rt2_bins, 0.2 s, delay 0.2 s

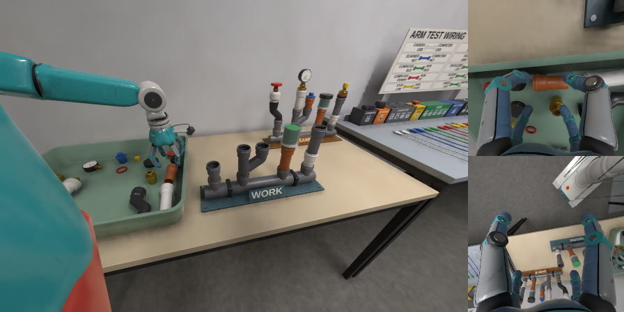R 486 -100 465, 0 0 -100, 0 100 0, 126, tips 0 -73 123, 72 0 123, 0 72 123, -72 0 123. L 322 537 88, 5 6 -100, 7 -100 -6, 70, tips 0 42 123, 41 0 123, 0 -41 123, -42 0 123. Base. Head 43 33. Camera 141 61 397, 61 57 -55, 68 -73 0

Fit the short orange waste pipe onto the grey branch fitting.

0 128 128 128 128 128 128 0 128 128 128 128 128 128 128 128 128 128 128 128 126 130 120 128 128 128 113 128 128 128 128 128 128 128 128 128 128 128 128 128 128 128 128 128
